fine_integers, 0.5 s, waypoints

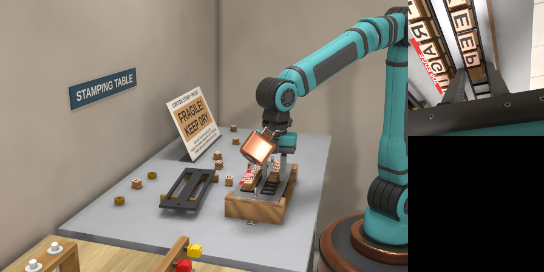R 542 323 76, 0 0 -100, -95 31 0, 37. Camera 715 1428 527, 1 -96 -29, -100 -1 -1
54159,32271,7627,18419,-25401,15,3680

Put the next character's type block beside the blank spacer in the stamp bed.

55026,30743,11371,17387,-26318,-86,3680
